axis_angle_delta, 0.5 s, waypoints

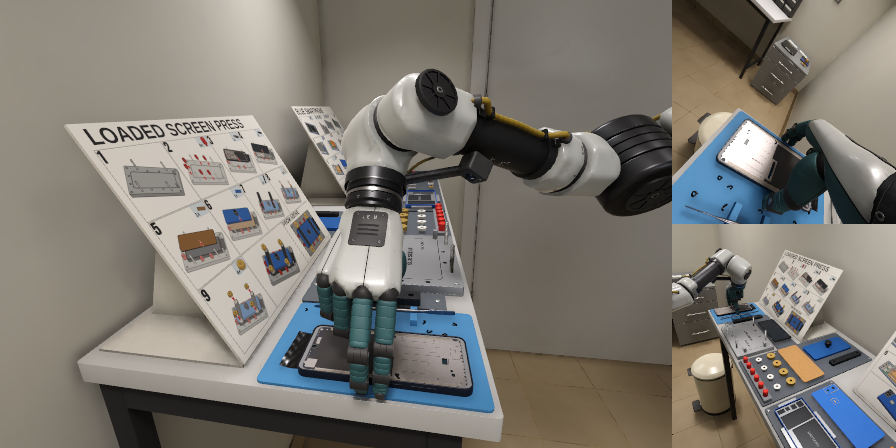R 543 -486 13, 3 -2 -100, 74 67 1, 83, tips 15 -2 124, 23 96 125, 7 96 125, -10 40 66, -21 39 58. Base. Camera 731 -255 240, -51 -80 -31, -83 55 -6

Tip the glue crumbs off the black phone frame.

position: 0.9 -0.8 0.0; rotation: -0.93 0.21 -0.30 0.1; gripper: 8.4; thumb: 0.0 0.0 0.0; index: 0.0 0.1 0.0; middle: 0.0 0.0 0.0; ring: 0.0 0.0 0.0; little: 0.0 0.0 0.2
base: 0.0 0.0 0.0
